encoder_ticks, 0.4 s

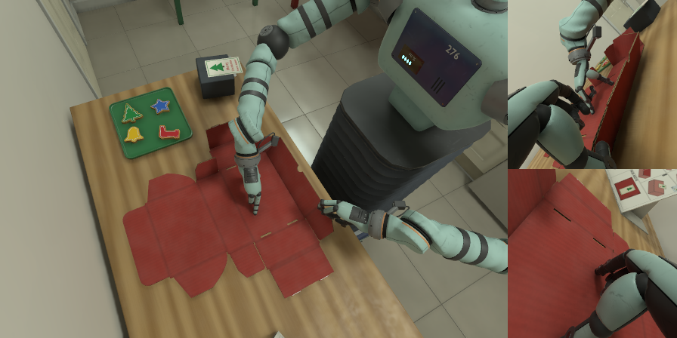R joints 56 26 -58 76 86 -60 -5, 503 5 10, 0 0 -100, 34 94 0, 62, tips 13 -12 103, 13 89 104, 5 36 62. L joints -1 46 -20 127 68 -44 -6, 365 153 57, 28 -33 -90, -58 69 -43, 26, tips 13 -13 91, 13 -66 91, 5 -36 62. Torso joints 294. Base. Camera 679 285 759, -25 -41 -87, -89 44 5
2689,2348,1383,2914,3030,1367,1991,62,13,-12,103,13,89,104,5,36,62,2035,2574,1817,3494,2819,1549,1975,26,13,-13,91,13,-66,91,5,-36,62,294,0,0,2048

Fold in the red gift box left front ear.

2680,2342,1382,2900,3029,1378,1971,47,14,-5,104,15,89,104,5,36,62,2090,2569,1791,3417,2855,1576,1928,26,13,-12,91,13,-65,91,5,-36,62,294,0,0,2048
